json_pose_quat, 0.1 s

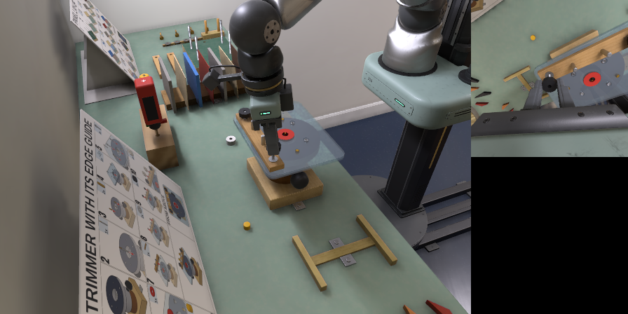R 609 306 197, -13 6 -99, -39 -92 0, 25. Base. Camera 836 805 641, -22 -72 -66, -94 33 -5
{"arm": {"position": [0.609, 0.306, 0.197], "rotation": [0.015, -0.978, 0.196, 0.068], "gripper": 0.025}, "base": [0.000, 0.000, 0.000]}

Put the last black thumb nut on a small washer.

{"arm": {"position": [0.609, 0.306, 0.193], "rotation": [0.016, -0.978, 0.196, 0.067], "gripper": 0.000}}
